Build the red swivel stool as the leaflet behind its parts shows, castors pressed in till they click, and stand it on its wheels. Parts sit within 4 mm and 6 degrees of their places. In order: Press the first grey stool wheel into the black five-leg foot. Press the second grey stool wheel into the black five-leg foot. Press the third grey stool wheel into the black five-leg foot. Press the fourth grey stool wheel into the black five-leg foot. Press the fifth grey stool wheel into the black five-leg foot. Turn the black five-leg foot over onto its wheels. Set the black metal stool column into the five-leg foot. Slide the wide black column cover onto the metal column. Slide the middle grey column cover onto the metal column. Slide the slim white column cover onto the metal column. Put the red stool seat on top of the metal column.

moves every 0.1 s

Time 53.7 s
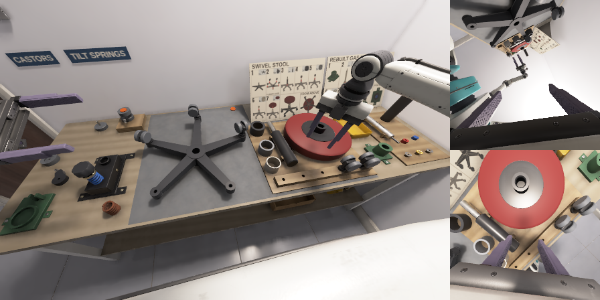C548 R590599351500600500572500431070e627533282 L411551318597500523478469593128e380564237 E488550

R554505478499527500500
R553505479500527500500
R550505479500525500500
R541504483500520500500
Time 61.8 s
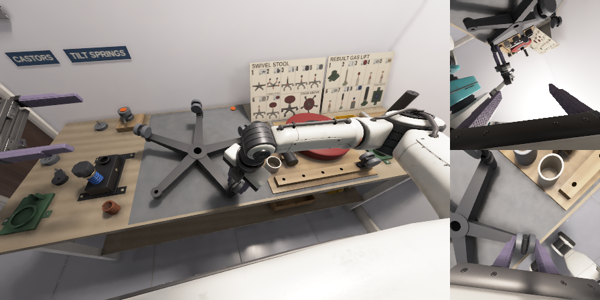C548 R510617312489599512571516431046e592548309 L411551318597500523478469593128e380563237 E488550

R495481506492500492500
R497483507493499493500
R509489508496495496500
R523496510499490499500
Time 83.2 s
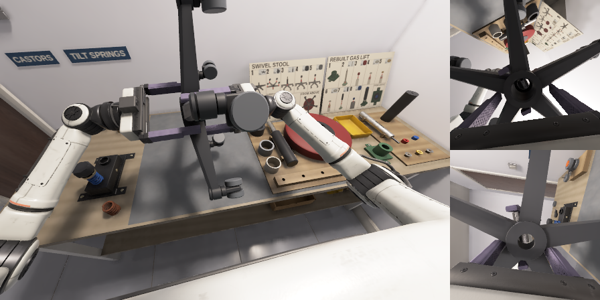C548 R474556329403500478501600499097e591577293 L482551335597499522479470593128e400577251 E488550

L505499501500500500460
R501498499501500500500 L501499500500500500460
L500499500500499500460
R500498498 L499499500500499500490
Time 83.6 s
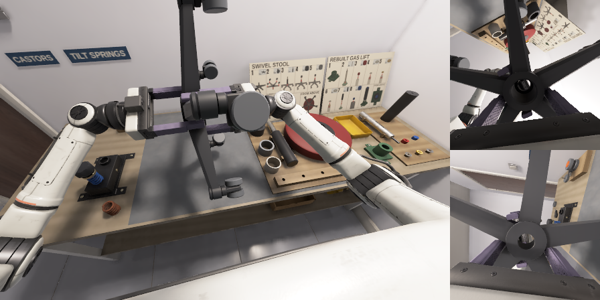C548 R474556329402500478500600499097e591577293 L484551335598500522479470593097e400578252 E488550

L499499500500500500490
L499499500500500500490
hold
hold
hold
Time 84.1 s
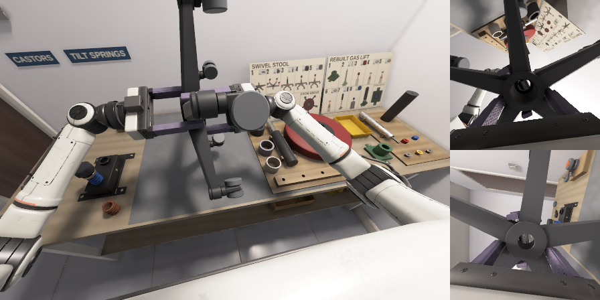C548 R474556329403500478500600499097e591577293 L484551335598500522479470593097e400577252 E488550

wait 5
R500500498501499500531
hold
R500499498501500500500
hold
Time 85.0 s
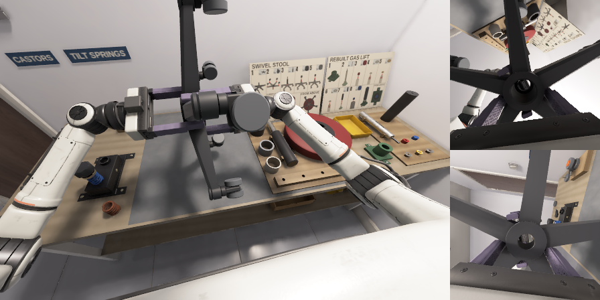C548 R474556329403499477499600499101e590577293 L484552335597500522479470593097e400577252 E488550

hold
hold
R510503501
R527502505
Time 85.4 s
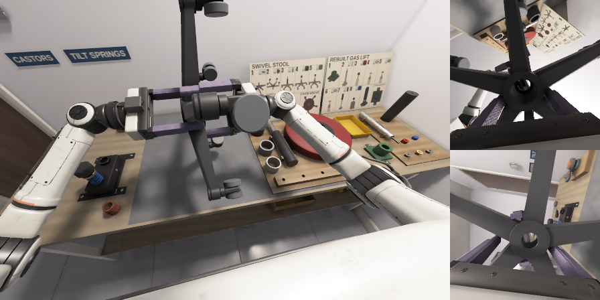C548 R475555329403500477500600500128e591577293 L484552335597502522479471593097e400577252 E488550

R543501509e524493491
R554500510e528490489
R560500511e527489488
R562499511e525489489
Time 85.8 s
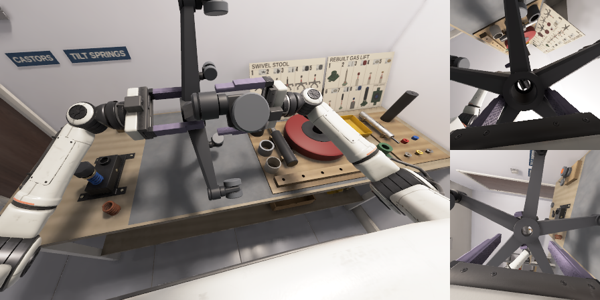C548 R498556335402500478500600500128e603573288 L484552335597501522479470593097e400577252 E488550

R562499511e522488491 L501496500500500502500
R562500512e518487493 L502496501500499508500
R562500512 L502497502499499514500
R562501512 L501500503498500519500
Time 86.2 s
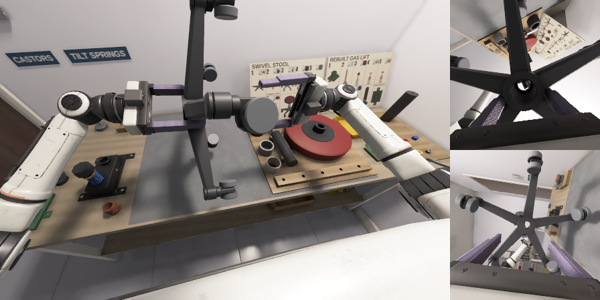C548 R525556341402500478500600500128e612568285 L485552336596516523482470594097e396571255 E488550

R561506513 L499503506497500521500
R559514513 L497507509497500521500
R547522512501499493460 L496512510497500521500
R530526509504499482460 L495515511497500521500
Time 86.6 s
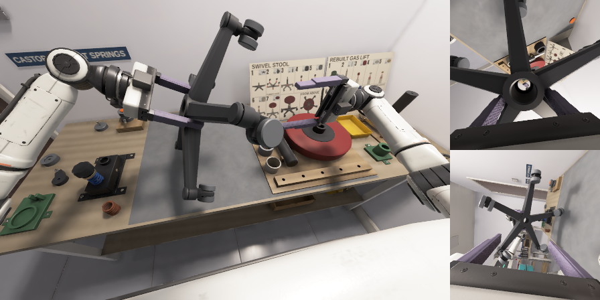C548 R547560347402501478501600500128e613563287 L484557339586547520492474596097e396555265 E488550

R518527506506500473460 L493519511497500522500
R515529505506500470500 L492524511497500522500
R514531506506500470460e508480503 L491529512497500522500
R512533506506500471472e507483502 L490533512496500522500
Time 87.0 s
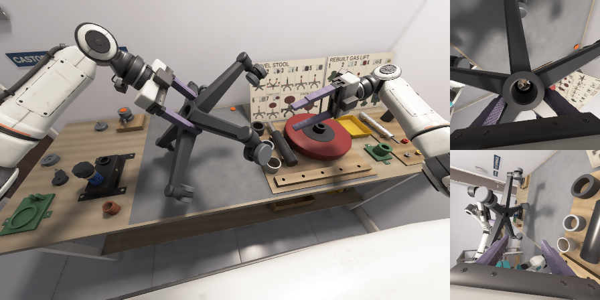C548 R556572350411540479539592509088e616554290 L481568344564575515500480598097e403544275 E488550

R511534506506500471500 L489537510496500523500
R511534506506500471500 L489540508496500523500
R511535506506501471500 L488544507496500523500e528492513
R511535506506501471500 L488547505496500523500e531495512
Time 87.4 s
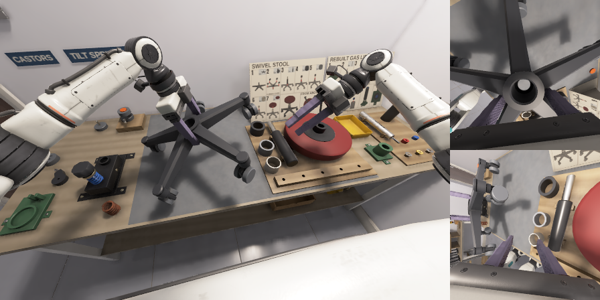C548 R560587353436576485574565517064e616550291 L477587348533594507506490599097e416539283 E488550

R511533507506500471500 L488544503497500522500
R511532507506500471500 L490539500497501519500
R512531507507500471500 L493529499498501513500
R512530506506500472500 L497518499499500506500
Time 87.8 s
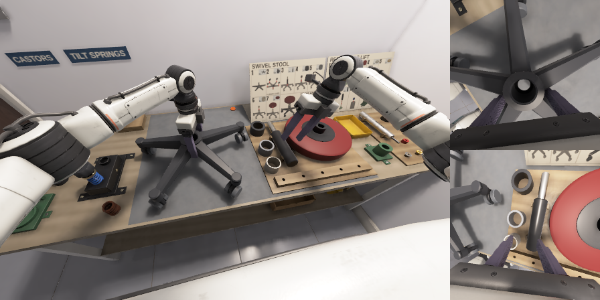C548 R566604356480598495596520521064e613550294 L472609349502600500509500600097e429542286 E488550

R509521505505500479500 L499509500
R504509502503500490500 L499505499
L500501499
R501500499 L501499499
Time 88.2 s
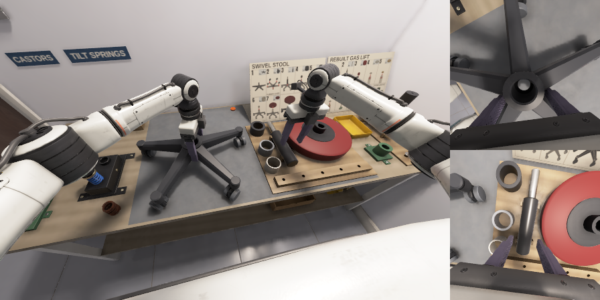C548 R568610358500600500598500522064e610551296 L471614349500600500508500600097e431544286 E488550

L501500500501500500531
hold
L500501500
hold
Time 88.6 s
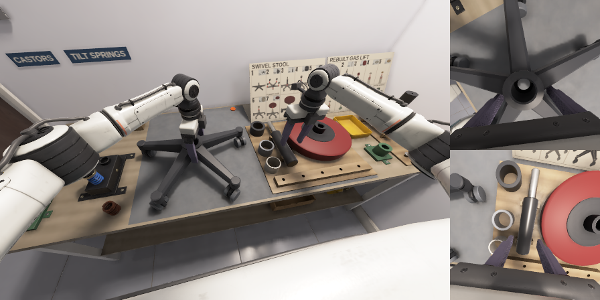C548 R568610358499600500598501522064e610552296 L472613350500600500508500600124e431544287 E488550

hold
hold
hold
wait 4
R500501500
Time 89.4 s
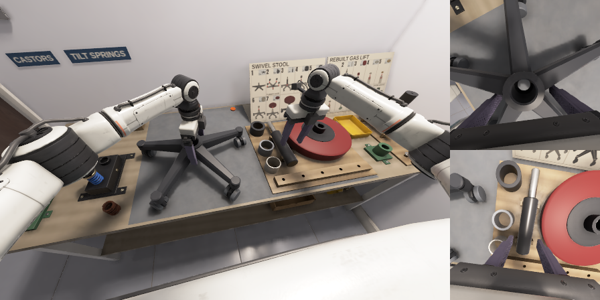C548 R568610358499600500598501522064e610552296 L472614349500600501508499600128e430544286 E488550

hold
hold
hold
R500510500 L500489500
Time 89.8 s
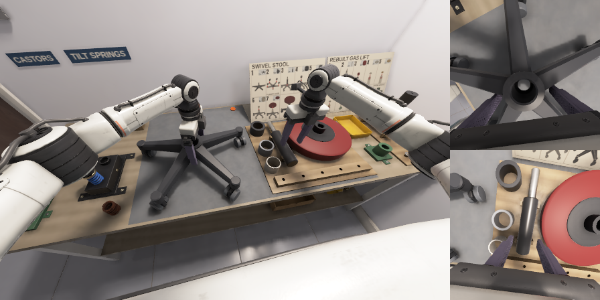C548 R568610358499600500598501522064e610552296 L472614349500600500508500600128e430544286 E488550

R500520500 L500478500
R500524500 L500473500
R501524500 L500474500
R500524500500501499500 L500474500e499485502
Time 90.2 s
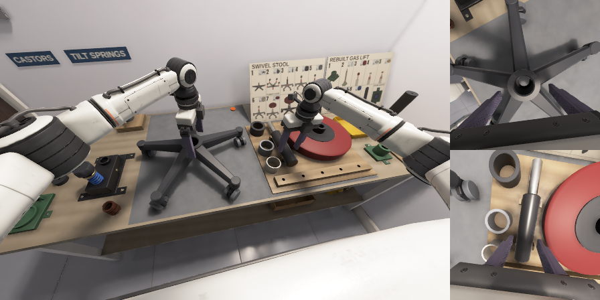C548 R568621358500600500598500522064e609555295 L472602349500600501508499600128e429539287 E488550

R500524501 L500475500e500484502
R500520501 L500475500
R500517500500500500460 L501476500
R500510500500500500460 L501485500
